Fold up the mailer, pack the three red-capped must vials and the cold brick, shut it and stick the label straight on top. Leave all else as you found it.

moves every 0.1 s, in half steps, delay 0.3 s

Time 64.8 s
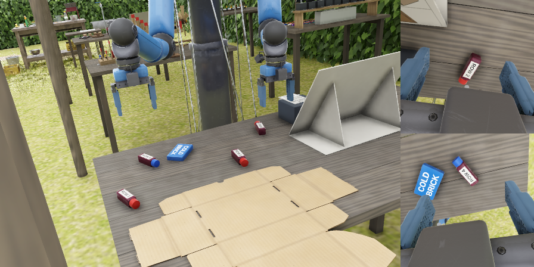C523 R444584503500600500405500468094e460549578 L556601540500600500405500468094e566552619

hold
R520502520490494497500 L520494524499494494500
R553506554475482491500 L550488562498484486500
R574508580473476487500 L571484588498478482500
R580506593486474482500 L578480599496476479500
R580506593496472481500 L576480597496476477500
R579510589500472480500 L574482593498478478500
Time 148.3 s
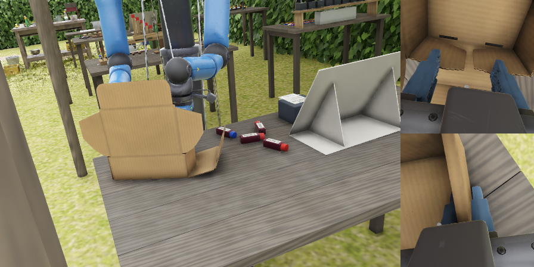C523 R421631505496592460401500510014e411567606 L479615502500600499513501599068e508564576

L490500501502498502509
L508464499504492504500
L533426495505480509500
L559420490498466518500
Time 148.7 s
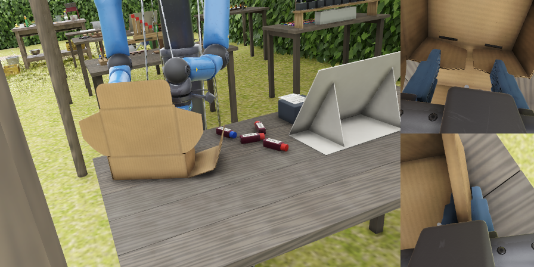C523 R421631505496592461401500510014e411568607 L478615502500600499512501599068e508564576

L580436486489456525500
L592448486487450527500
L596454486489450525500
L600466489497450524500
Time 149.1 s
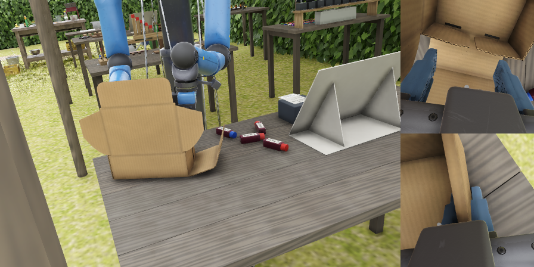C523 R421630505496591459400500509013e411567608 L487601501490599497493502600076e512565578

L604480491504452523500
L606492489506454521500
L604502491506452521500
L587518495516450524500
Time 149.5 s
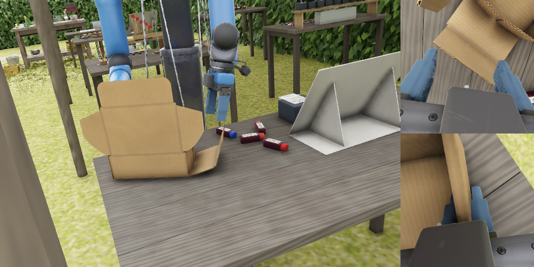C523 R421630505496591459400500509013e411567608 L508592498475596485456502590076e519566581

L560532500525450527500
L522542504529460525500
L489546507532470520500
R500502498498500500500 L475548507534474518500
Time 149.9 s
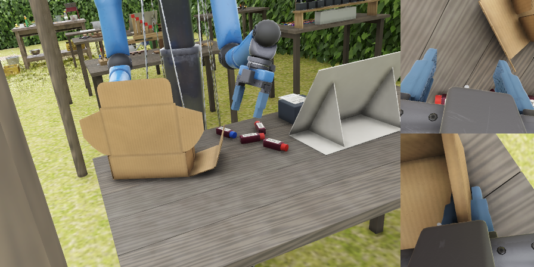C523 R421630505496591459400500509013e411567608 L529594497464592482427484567076e525565578

L473550509534474520500
L463568510544464523500
L457580511550456521500
L469554509533470512500
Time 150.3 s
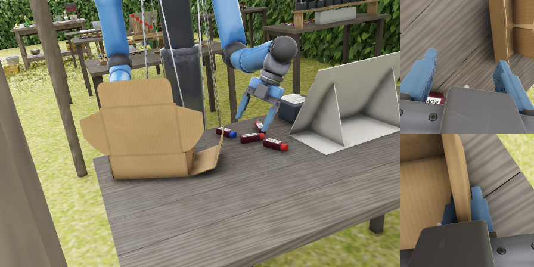C523 R421631505496591459400500509013e411567607 L527604498452588495419458541076e527563575

hold
hold
hold
L484514498501502506500
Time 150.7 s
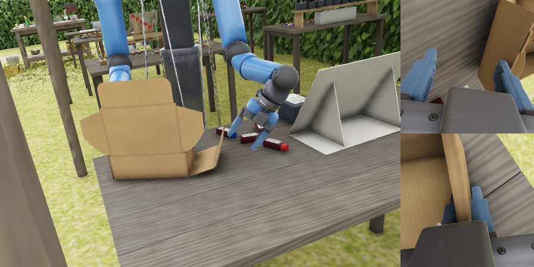C523 R421631505496591460400500509013e411567607 L520617500441581505419441507076e527563572

L464528498501504512500
L446530500500502518500
L431524505502500522500
L421518510503500525500
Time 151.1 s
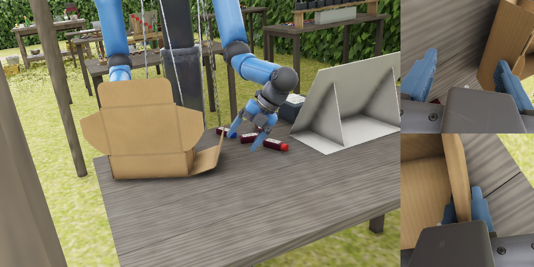C523 R421630505496591459400500509013e411567607 L517619500439579506421439508076e527562571

L416512511503500525490
L419494509502500518500
L421474508499500506500
L423458508497500488500
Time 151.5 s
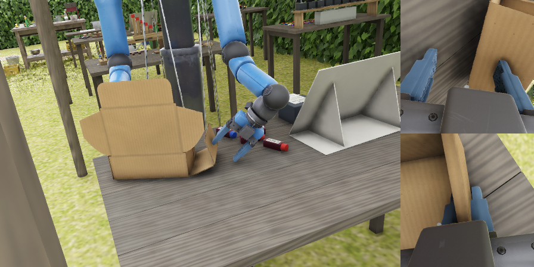C523 R421631505496591459400500509013e411567607 L502624501427567508433426507076e525563571

R500500498 L426454510497500472500
L435464509497500457500
L445482506496500447500
L460500502494500443500
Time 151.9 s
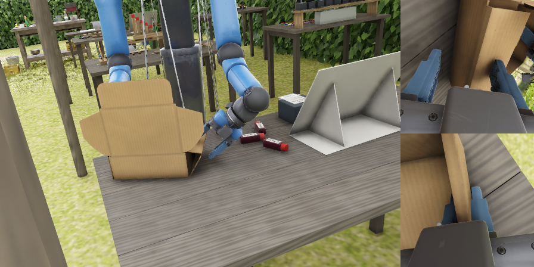C523 R421631505496591460400500509013e411567607 L485617503427568507432427507066e519565578

L474514501492500441500
L486532500492500441500
L496548500494500443488
L502552498497502457500
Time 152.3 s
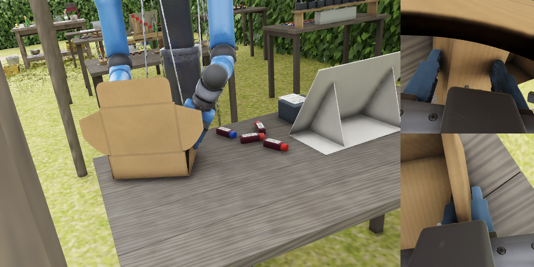C523 R421630505496591459400500509013e411567607 L474615504460592504409460509066e513565580

L506550499497500472481
L510546499495500487500
L510538497492500497476
L506528499494500501500
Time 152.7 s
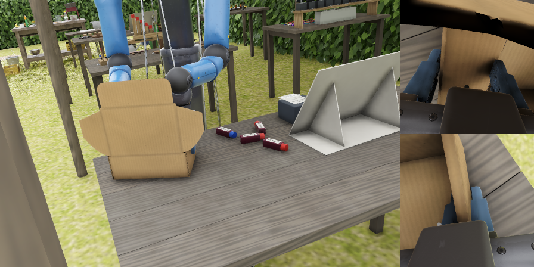C523 R421631505496591460400500509013e411567607 L473624504496600500401496511066e507564577

L504524500496500502490
L506514499498500502490
L508510501498500502490
L510506499500500502490
